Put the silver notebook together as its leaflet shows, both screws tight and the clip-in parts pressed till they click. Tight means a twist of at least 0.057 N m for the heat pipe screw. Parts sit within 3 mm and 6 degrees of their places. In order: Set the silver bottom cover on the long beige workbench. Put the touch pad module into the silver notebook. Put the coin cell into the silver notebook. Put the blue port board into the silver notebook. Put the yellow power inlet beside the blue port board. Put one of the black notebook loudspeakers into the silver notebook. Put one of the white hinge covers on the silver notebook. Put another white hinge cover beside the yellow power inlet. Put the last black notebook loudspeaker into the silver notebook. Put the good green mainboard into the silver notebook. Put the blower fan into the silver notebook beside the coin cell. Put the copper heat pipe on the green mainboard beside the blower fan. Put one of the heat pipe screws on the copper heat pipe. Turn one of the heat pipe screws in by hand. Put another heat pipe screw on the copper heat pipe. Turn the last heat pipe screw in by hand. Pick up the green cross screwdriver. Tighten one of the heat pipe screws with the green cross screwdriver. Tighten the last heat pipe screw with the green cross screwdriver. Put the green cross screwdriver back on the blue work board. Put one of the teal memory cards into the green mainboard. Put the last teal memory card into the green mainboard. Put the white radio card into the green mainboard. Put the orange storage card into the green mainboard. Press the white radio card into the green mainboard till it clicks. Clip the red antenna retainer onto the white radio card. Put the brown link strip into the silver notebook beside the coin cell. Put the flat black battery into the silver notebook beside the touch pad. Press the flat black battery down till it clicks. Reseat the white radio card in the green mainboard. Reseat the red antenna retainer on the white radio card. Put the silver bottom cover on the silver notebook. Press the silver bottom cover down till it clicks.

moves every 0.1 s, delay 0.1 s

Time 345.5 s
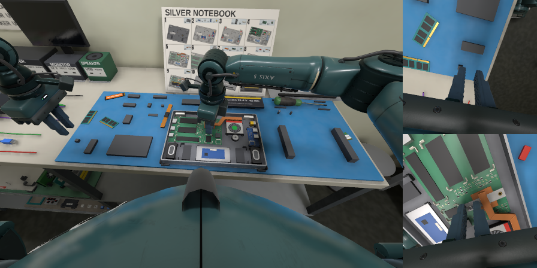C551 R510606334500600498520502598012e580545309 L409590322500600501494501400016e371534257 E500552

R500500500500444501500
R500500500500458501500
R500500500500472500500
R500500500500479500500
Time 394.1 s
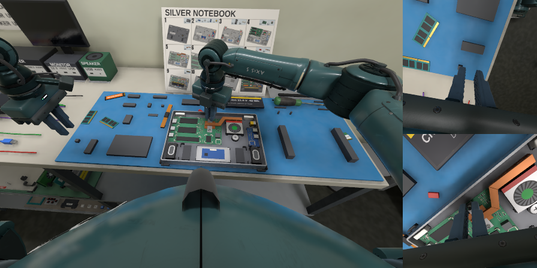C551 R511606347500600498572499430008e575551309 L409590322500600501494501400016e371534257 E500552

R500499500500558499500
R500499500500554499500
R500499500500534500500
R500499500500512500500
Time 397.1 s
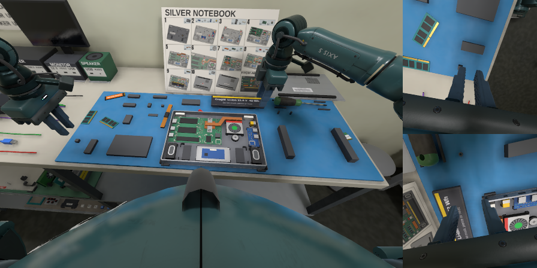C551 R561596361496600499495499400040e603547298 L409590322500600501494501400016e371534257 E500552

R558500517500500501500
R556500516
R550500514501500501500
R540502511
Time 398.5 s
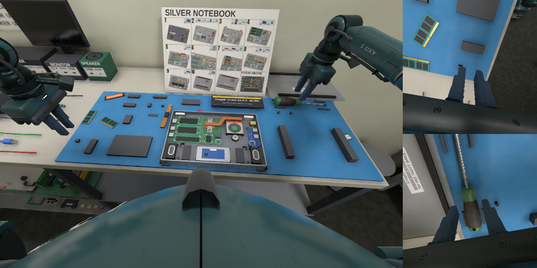C551 R594599370493600500495500400040e607547295 L409590322500600501494501400016e371534257 E500552

hold
R499511501500502501500
R498522501500504502500
R498523501499503502500
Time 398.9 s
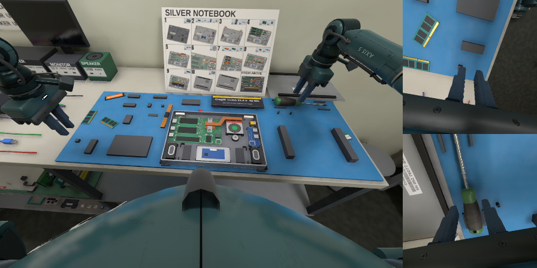C551 R593602370492600500493500400040e607547295 L409590322500600501494501400016e371534257 E500551

R498517500
R499510500
R500506500
hold
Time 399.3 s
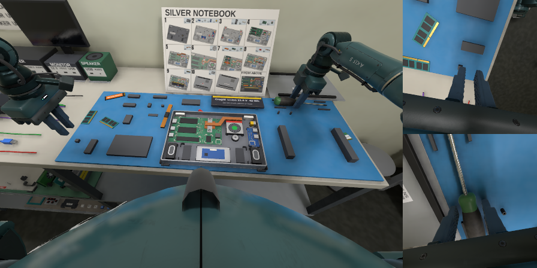C551 R593609370491600499491499400040e605551296 L409590322500600501494501400016e371534257 E500552

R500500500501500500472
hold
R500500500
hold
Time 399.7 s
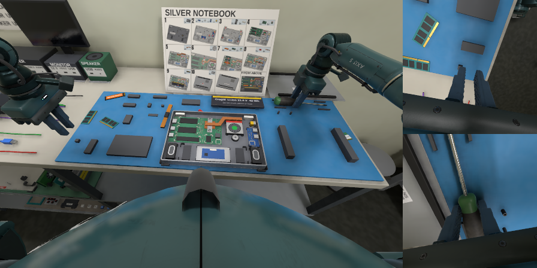C551 R593609370491600500491500400029e606551295 L409590322500600501494501400016e371534257 E500552

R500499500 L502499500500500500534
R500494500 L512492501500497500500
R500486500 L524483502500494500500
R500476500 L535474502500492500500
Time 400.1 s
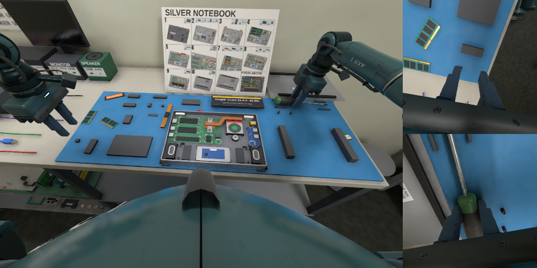C551 R593607370491600500491500400029e606551295 L413588323500600501497501400035e371534258 E500552

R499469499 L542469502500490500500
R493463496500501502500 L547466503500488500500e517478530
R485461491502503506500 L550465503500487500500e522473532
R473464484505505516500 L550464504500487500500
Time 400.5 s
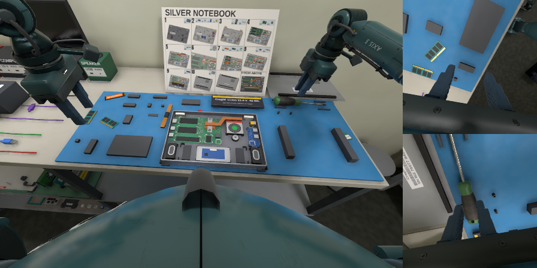C551 R589591368487599502490501401014e609544293 L435572324500600501516501401050e379523272 E500552

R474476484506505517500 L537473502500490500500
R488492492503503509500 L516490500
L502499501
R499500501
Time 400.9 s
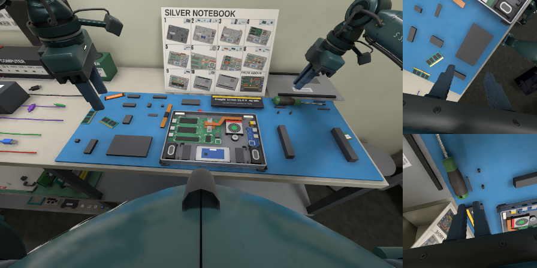C551 R583584364473596509484505401012e615545288 L444565324500600501524501403050e384518279 E500551

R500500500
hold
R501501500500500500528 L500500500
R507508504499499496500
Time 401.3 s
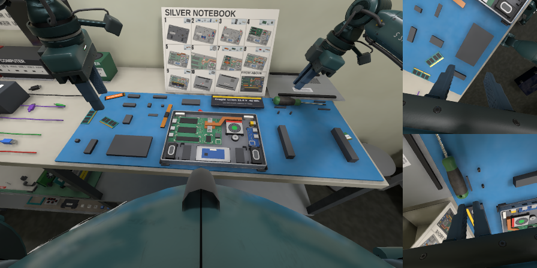C551 R583584364472596509484504401012e615545288 L444565324500600501524501403050e384519278 E500552

R514516508497497492500
R518521511496495489500
R521525512495495487500
R518523510496496490500
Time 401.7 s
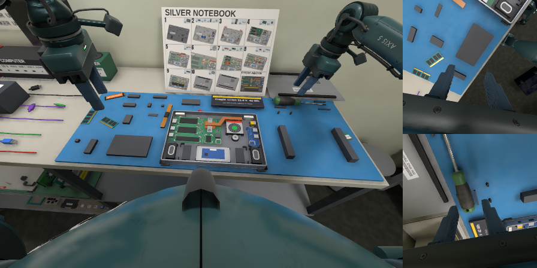C551 R590593368486599501491500400040e609546294 L444565324500600501524501403050e384519278 E500552

R512519507498498494500
R506512503
hold
hold
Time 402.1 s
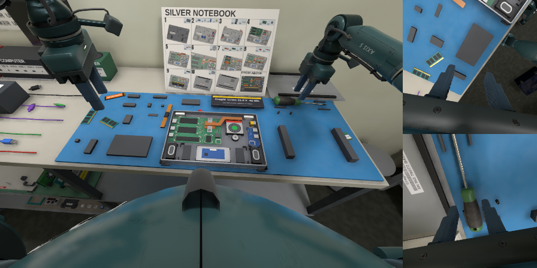C551 R593599370491600499493499400040e606547296 L444565324500600501524501403050e384519278 E500552

R500500500
R500502500
R499511500
R498520501
R497522501501500501500
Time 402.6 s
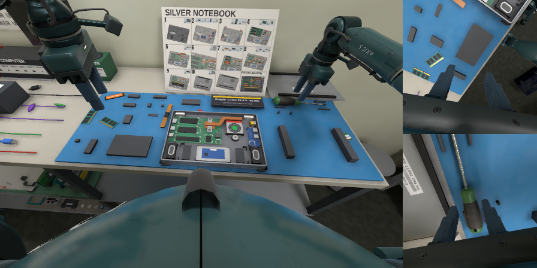C551 R593602370492600499492499400040e605549296 L444565324500600501524501403050e384519278 E500552

R498518500
R499511500
R499506500
hold
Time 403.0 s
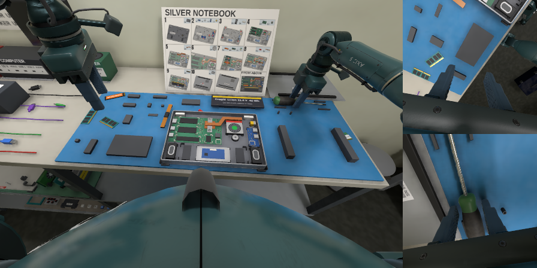C551 R592609370491600500492499400040e605551296 L444565324500600501524501403050e384519278 E500552

R500501500500500500472
R500500500
hold
hold
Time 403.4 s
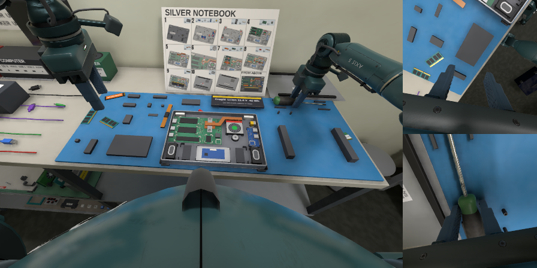C551 R592609370491600500492499400029e605551296 L444565324500600501524501403050e384519278 E500552

R500499500
R500492500
R500484500 L501499500
R500473500 L510492500500497500500
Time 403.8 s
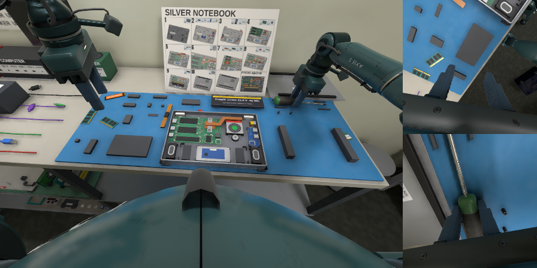C551 R592607370491600500492499400028e606550295 L444565324500600501524501403050e384519278 E500552

R498464499 L522484501500494500500
R489459493502502506500 L534476502500492500500
R478459486504505513500 L542470503500490500500
R465462478507507522500 L548466503500488500500
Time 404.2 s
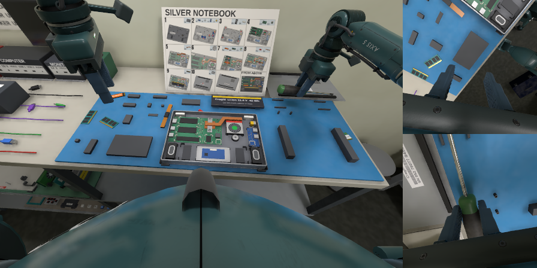C551 R589591368485599503490501401028e611545292 L455557325500600501533500406050e394511286 E500552

R454465472509508529500 L551464503500487500500e543470519
R449466468510509533500 L552464503500486500500e547469515
R448465467511510533500 L553466503501486500500
R448469466511510533500 L556475503501486500500
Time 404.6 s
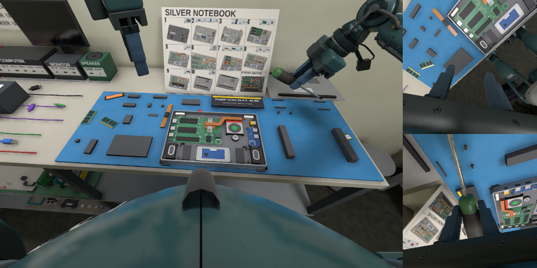C551 R572577358453586518477508403028e622548279 L475543326500600500549500413050e409502292 E500552

R446473466511509534500 L559484503500486500500
R445479466511509535500 L561492504500485499500
R445484465511509535500 L562498504501484499500
R450486466511509532500 L558501504501485500500e557496501
